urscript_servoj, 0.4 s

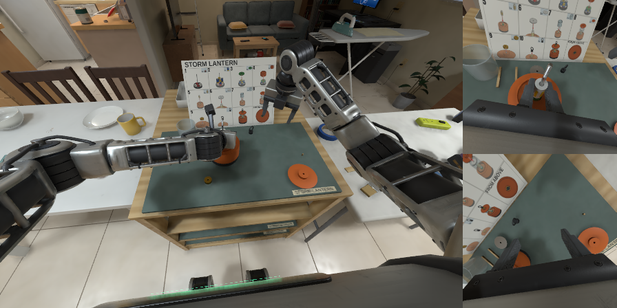R joints 54 25 -36 83 39 -108 -118, 557 -222 979, 21 -6 -98, -55 -84 -6, 82. L joints 65 19 -92 100 10 -69 -98, 531 -22 935, 80 -21 -57, -25 -97 0, 21. Torso joints 460. Base. Head -6 51. Camera 116 -8 1327, 63 -7 -78, -11 -99 0
servoj([0.9474, 0.4311, -0.6228, 1.4467, 0.6785, -1.8853, -2.0621]) # right
rq_move(64) # right
servoj([1.1376, 0.3378, -1.6094, 1.7489, 0.1769, -1.1998, -1.7149]) # left
rq_move(207) # left
set_torso([0.460])
set_base([0.000, 0.000, 0.0000])
set_head([-0.1067, 0.8900])

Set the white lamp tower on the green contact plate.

servoj([0.9477, 0.4308, -0.6229, 1.4454, 0.6785, -1.8846, -2.0627]) # right
servoj([1.1278, 0.3354, -1.6151, 1.7366, 0.1657, -1.1892, -1.7101]) # left
rq_move(255) # left
